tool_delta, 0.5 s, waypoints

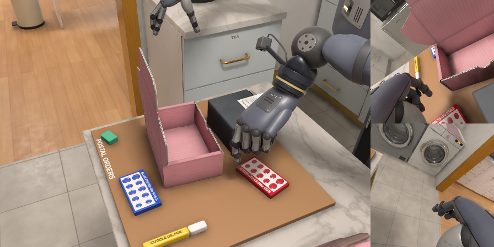R -34 427 953, 0 100 0, -100 0 -5, 96, tips 15 -12 123, 21 106 124, 4 106 125, -13 107 122, -28 104 102. L 127 486 516, 3 100 1, 84 -3 55, 46, tips 15 -5 125, 15 -89 125, 6 -44 74, -10 -40 66, -21 -39 59. Base. Camera 574, -1 63 78, 100 2 0

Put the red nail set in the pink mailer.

R500500500t500500500 L479512528503501493501t500501500i500500500m500500500r500500500l500500500 B500500500
